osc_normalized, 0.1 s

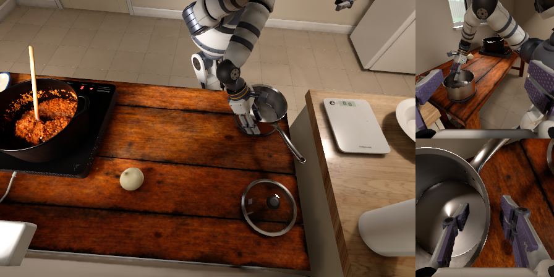R 440 -298 84, 48 28 -83, 42 -90 -6, 50. L 308 112 320, -21 -98 -7, -97 21 -7, 120. Camera 624 -725 696, -35 36 -87, 66 75 5

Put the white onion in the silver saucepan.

[-0.018, -0.016, 0.123, 0.004, -0.002, -0.008, 0.17, 0.000, 0.000, 0.000, 0.000, 0.000, 0.000, -1.00]
